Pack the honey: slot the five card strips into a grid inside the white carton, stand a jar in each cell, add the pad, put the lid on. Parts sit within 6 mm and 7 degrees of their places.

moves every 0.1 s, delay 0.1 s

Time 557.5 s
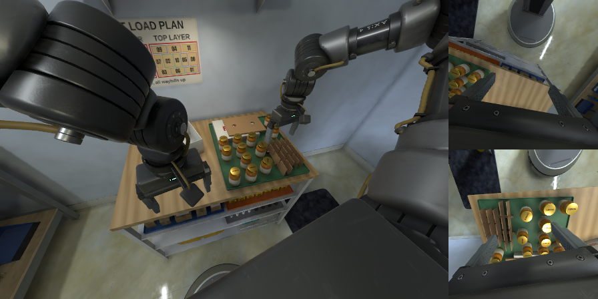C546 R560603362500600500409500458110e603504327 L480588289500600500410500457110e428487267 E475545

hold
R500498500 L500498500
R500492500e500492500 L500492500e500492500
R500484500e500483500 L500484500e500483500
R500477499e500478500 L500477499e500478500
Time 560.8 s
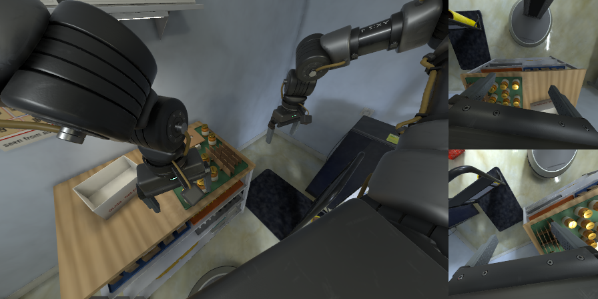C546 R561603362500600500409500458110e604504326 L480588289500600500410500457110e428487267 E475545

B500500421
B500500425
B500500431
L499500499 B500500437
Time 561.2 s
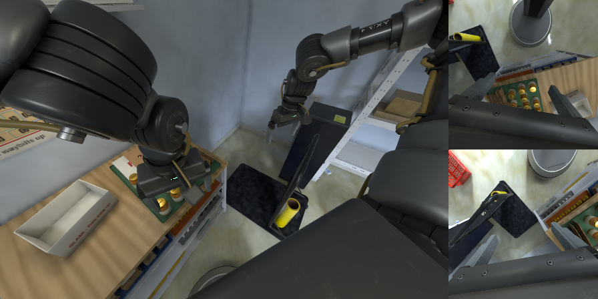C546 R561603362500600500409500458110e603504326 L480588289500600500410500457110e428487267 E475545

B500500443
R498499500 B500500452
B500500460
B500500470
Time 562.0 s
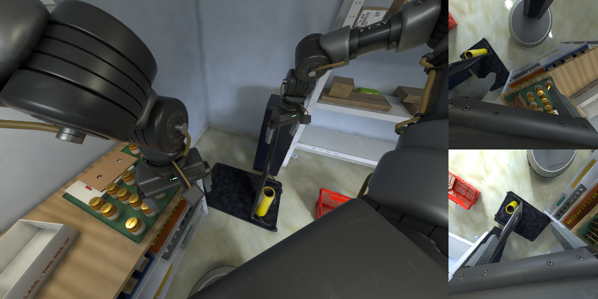C546 R560603362500600500409500458110e603504326 L480588289500600500410500457110e428487267 E475545

B533500514
B545501519
B554501522
R496502505 B556501521
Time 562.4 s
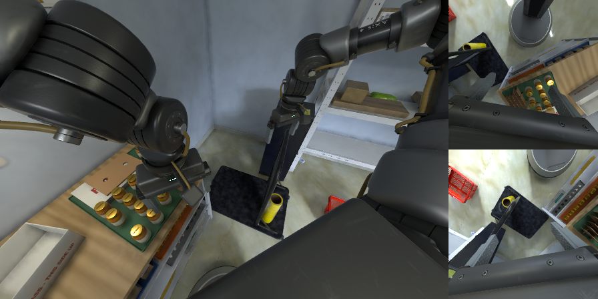C546 R560603362500600500409500458110e603504327 L480588289500600500410500457110e427487267 E475545

B551501520
B542501518
R503497494 B530500511
B514500504
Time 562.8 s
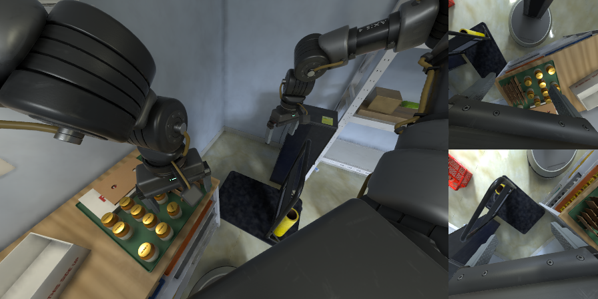C547 R560603362500600499409500458110e605504323 L480588289500600499410500457110e429487264 E475545

hold
hold
hold
hold
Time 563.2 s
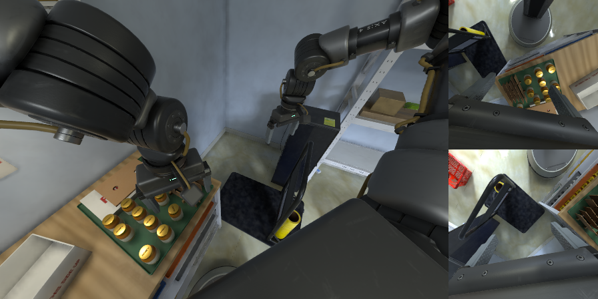C546 R560603362500600500409500458110e602504327 L480587289500600500409500457110e427487268 E475545

hold
hold
hold
hold
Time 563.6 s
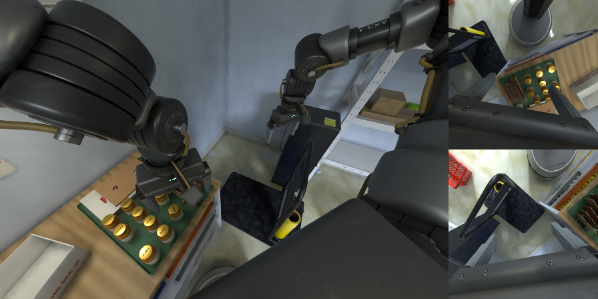C547 R560603362500600500409500458110e603504326 L480588289500600500410500457110e428487267 E475545

hold
hold
E505503
E526512
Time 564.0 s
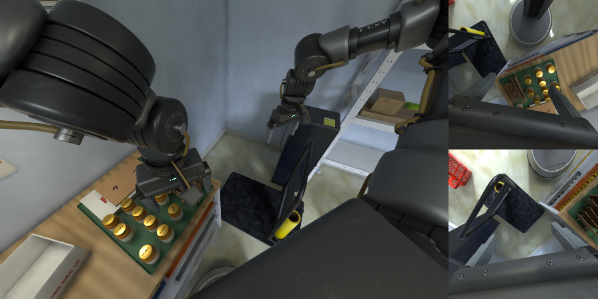C547 R561603362500600500409500458110e604504326 L480588289500600500409500458110e428487267 E475546

E553525
E573534
E574534
E552524
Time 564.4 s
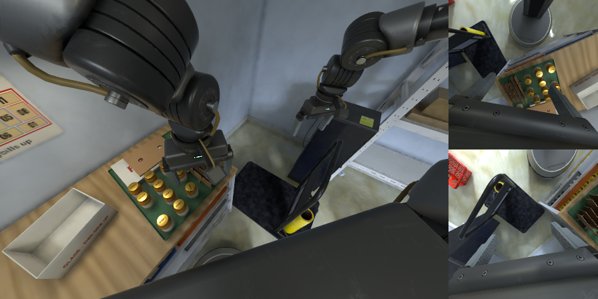C553 R593600345500600500402500482110e625501299 L497585295500600500402500482110e440484287 E490552

hold
hold
hold
hold
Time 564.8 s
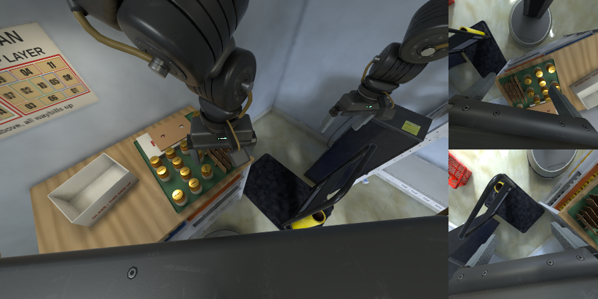C556 R604599336500600500400500492110e631500288 L503584295500600500400500492110e446483293 E495555

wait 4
R503499499
R506498497500499500500
R509498496501498501500
R511497495501498501500
